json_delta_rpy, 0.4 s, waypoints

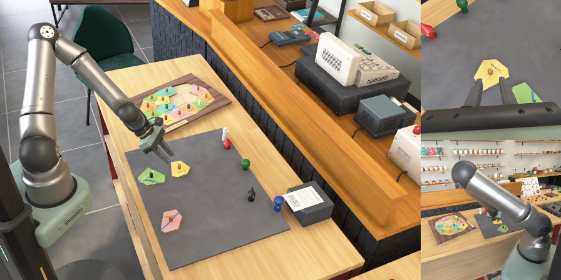R 393 -224 68, 16 -61 -78, -97 -25 0, 30. Base. Camera -535 -923 1134, 66 37 -65, 50 -87 1

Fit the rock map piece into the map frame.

{"arm": {"position": {"x": 9.5, "y": -35.6, "z": -33.6}, "rotation": {"roll": 0.0, "pitch": 0.1, "yaw": 0.8}}, "base": {"forward": -0.1, "left": -0.1, "turn_left": 0.0}}
